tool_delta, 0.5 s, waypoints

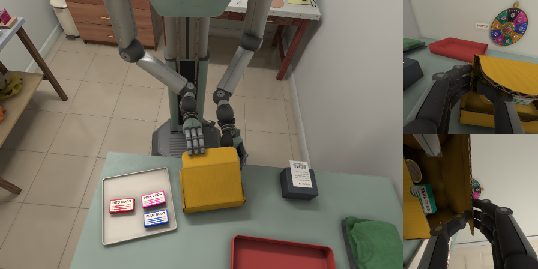R 22 771 407, 15 -4 -99, -2 -100 4, 0, tips 0 -8 144, 23 9 146, 0 8 147, -23 7 147. L 185 826 373, 19 22 -96, -98 -1 -19, 0, tips 0 11 145, 23 -5 146, 0 -6 146, -23 -6 147. Base. Camera 942, 5 84 53, 100 -6 0

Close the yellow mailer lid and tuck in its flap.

R501498501501500500501t500509495i500495498m500492496r500491496 L494497473499498500505t500504500i500496500m500495500r500496500 B500500500
